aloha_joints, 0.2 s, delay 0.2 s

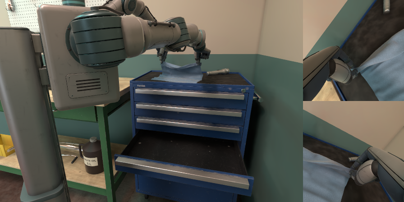R joints 96 -20 71 23 -69 -34 32, 728 234 493, 22 33 -92, 85 40 35, 0, tips 15 46 119, 17 59 122, 7 33 70, -8 29 64, -17 31 57. L joints 133 6 -37 69 45 -53 -2, 618 471 489, -18 -10 -98, -87 -46 20, 0, tips 14 -45 120, 18 -58 121, 7 -33 70, -8 -29 64, -17 -31 56. Torso joints 833. Camera -15 -597 606, 43 85 -30, 89 -46 -2
[2.320, 0.111, -0.643, 1.205, 0.789, -0.918, -0.027, 0.00, 0.014, -0.045, 0.120, 0.018, -0.058, 0.121, 0.007, -0.033, 0.070, -0.008, -0.029, 0.064, -0.017, -0.031, 0.056, 1.681, -0.343, 1.246, 0.402, -1.205, -0.598, 0.564, 0.00, 0.015, 0.046, 0.119, 0.017, 0.059, 0.122, 0.007, 0.033, 0.070, -0.008, 0.029, 0.064, -0.017, 0.031, 0.057, 0.833]

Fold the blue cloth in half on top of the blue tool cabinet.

[2.351, 0.085, -0.628, 1.316, 0.783, -0.887, -0.055, 0.00, 0.019, -0.069, 0.107, 0.021, -0.029, 0.108, 0.007, -0.032, 0.069, -0.008, -0.029, 0.063, -0.016, -0.031, 0.057, 1.677, -0.316, 1.274, 0.435, -1.143, -0.710, 0.520, 0.00, 0.019, 0.067, 0.108, 0.022, 0.029, 0.109, 0.007, 0.033, 0.070, -0.008, 0.029, 0.064, -0.016, 0.031, 0.058, 0.833]
